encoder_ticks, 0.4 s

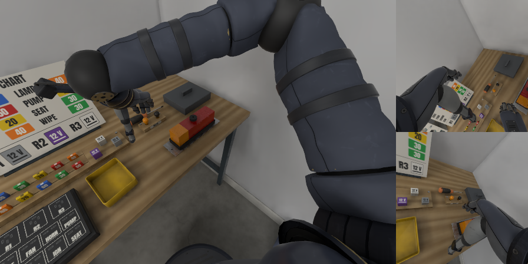R joints 118 10 -102 104 81 -88 108, 492 31 197, 0 0 -100, 97 -26 0, 96, tips 15 -12 123, 21 106 124, 4 106 125, -13 107 122, -28 104 102. L joints 135 7 -88 44 93 -98 37, 588 60 522, 0 0 -100, -100 0 0, 96, tips 15 12 123, 21 -106 124, 4 -106 125, -13 -107 122, -28 -104 102. Torso joints 656. Base. Head -20 47. Camera 127 -27 507, 64 -23 -73, -34 -94 0
3395,2158,891,3230,2964,1045,3277,96,15,-12,123,21,106,124,4,106,125,-13,107,122,-28,104,102,3581,2126,1052,2547,3106,934,2473,96,15,12,123,21,-106,124,4,-106,125,-13,-107,122,-28,-104,102,656,0,0,2048,1820,2583

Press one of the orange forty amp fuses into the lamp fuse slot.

3398,2158,892,3235,2965,1043,3280,96,15,-12,123,21,106,124,4,106,125,-13,107,122,-28,104,102,3584,2130,1053,2556,3106,932,2478,96,15,12,123,21,-106,124,4,-106,125,-13,-107,122,-28,-104,102,656,38,0,2050,1820,2583
